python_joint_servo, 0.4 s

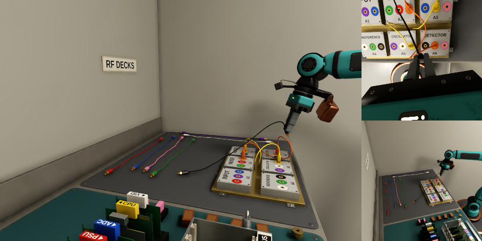R joints 29 -22 115 12 74 137, 447 -161 150, 29 7 -96, 22 -98 0, 12. Base. Camera 520 740 342, 35 -92 -19, -93 -35 -1
arm.servo_j([0.501, -0.388, 2.008, 0.206, 1.299, 2.391])
arm.gripper.move(0.012)
base.move(0.000, 0.000, 0.000)

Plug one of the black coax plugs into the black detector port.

arm.servo_j([0.501, -0.412, 2.039, 0.211, 1.278, 2.404])
arm.gripper.move(0.000)
